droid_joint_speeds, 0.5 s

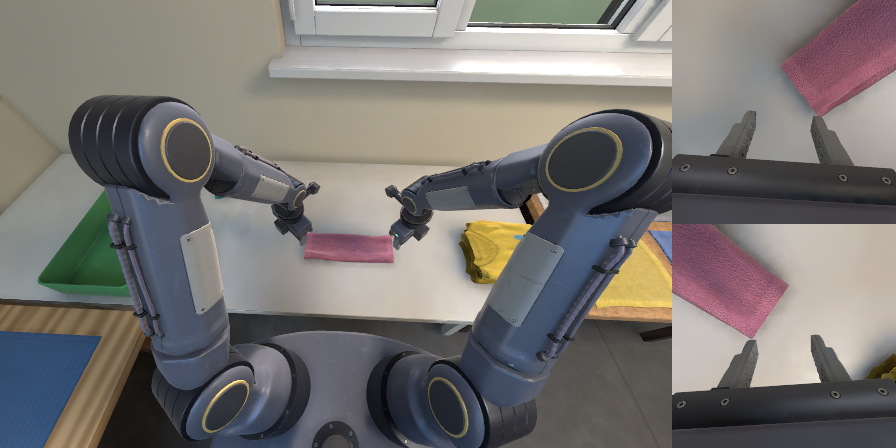R joints -13 34 -7 113 -38 35 -4, 447 -178 89, 13 -7 -99, 67 -73 13, 57. L joints -29 38 -21 112 -23 31 -12, 448 145 89, 13 6 -99, -67 -73 -13, 59. Torso joints 525. Base. Head 3 55. Camera 45 3 728, 57 3 -82, 5 -100 0

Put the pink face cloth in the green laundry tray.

[-0.01, 0.01, -0.05, -0.10, 0.26, 0.14, 0.35, 0.44, -0.03, 0.03, -0.07, -0.11, 0.24, 0.17, 0.37, 0.43, 0.000, 0.000, 0.000, 0.000, 0.00, 0.00]
